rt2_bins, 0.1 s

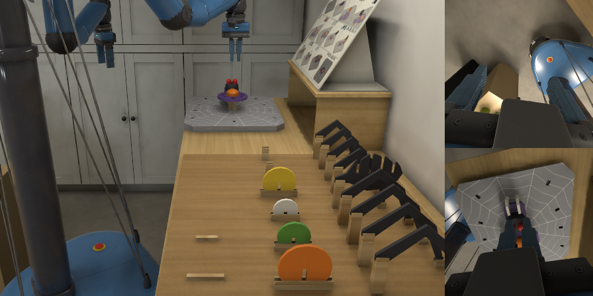R 605 -9 181, 0 0 -100, 85 -53 0, 13. L 271 421 125, 0 0 -100, 0 -100 0, 94. Base. Camera -277 -1284 470, 50 77 -38, 84 -54 1

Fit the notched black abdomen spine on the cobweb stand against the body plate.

0 128 128 128 128 128 128 220 128 128 128 128 128 128 0 123 121 128
